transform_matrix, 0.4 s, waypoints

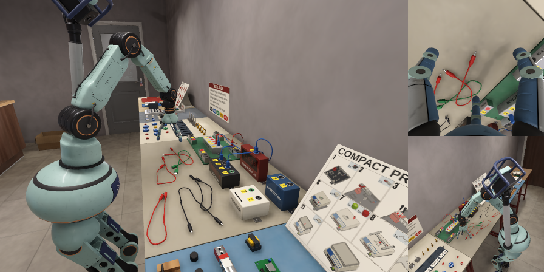R 366 296 81, 1 0 -100, 100 2 1, 142, tips 0 -81 147, 70 40 147, -70 40 147. Base. Camera 236 -915 499, 25 91 -33, 96 -27 -1
matrix: -0.019 1.000 0.010 0.366 1.000 0.019 0.001 0.296 0.001 0.010 -1.000 0.081; gripper: 0.142; thumb: 0.000 -0.081 0.147; index: 0.070 0.040 0.147; middle: -0.070 0.040 0.147
base: 0.000 0.000 0.000

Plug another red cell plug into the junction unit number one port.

matrix: 0.108 0.993 -0.041 0.366 0.993 -0.106 0.052 0.287 0.048 -0.047 -0.998 0.086; gripper: 0.123; thumb: 0.000 -0.067 0.146; index: 0.060 0.035 0.146; middle: -0.060 0.035 0.146
